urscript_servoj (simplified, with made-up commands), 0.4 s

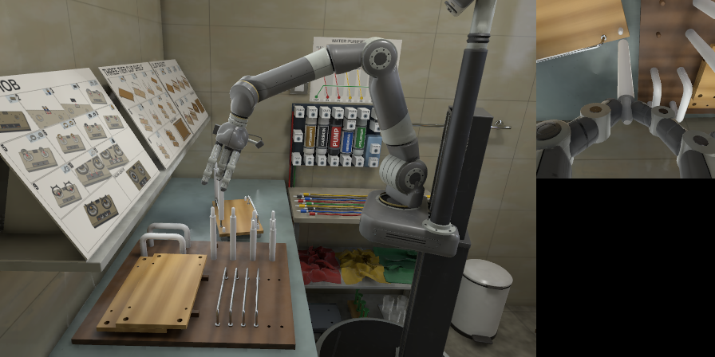R joints -38 17 -19 97 -9 58 -106, 622 219 257, 29 9 -95, -30 95 0, 5, tips 0 -15 176, 30 103 172, 0 14 178, -30 103 172. Torso joints 693. Camera 68 1226 647, 34 -88 -33, -93 -37 3
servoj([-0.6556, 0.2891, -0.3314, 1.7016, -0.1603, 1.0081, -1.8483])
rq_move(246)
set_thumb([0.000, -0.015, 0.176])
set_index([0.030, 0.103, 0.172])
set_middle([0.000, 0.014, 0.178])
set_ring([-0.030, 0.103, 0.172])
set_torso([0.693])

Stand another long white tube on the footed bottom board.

servoj([-0.5152, 0.2679, -0.3690, 1.6846, -0.1380, 1.0660, -1.9436])
rq_move(255)
set_thumb([0.000, -0.005, 0.172])
set_index([0.030, 0.095, 0.177])
set_middle([0.000, -0.001, 0.172])
set_ring([-0.030, 0.094, 0.176])
